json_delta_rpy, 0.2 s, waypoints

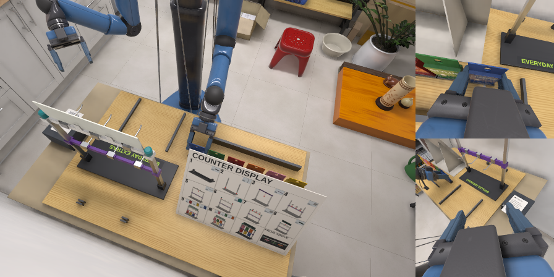R 416 -313 1112, 66 50 -56, 61 -79 0, 94. L 587 189 928, 78 -13 -61, -17 -99 0, 65. Base. Camera 985 257 1763, -48 -4 -88, -18 98 5

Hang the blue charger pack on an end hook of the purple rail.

{"right": {"position": {"x": 0.1, "y": 0.0, "z": 0.0}}, "left": {"position": {"x": 0.1, "y": 0.0, "z": 5.7}, "rotation": {"roll": 0.0, "pitch": 0.1, "yaw": 0.0}, "grip": 0.67}, "base": {"forward": 0.0, "left": -0.1, "turn_left": 0.0}}
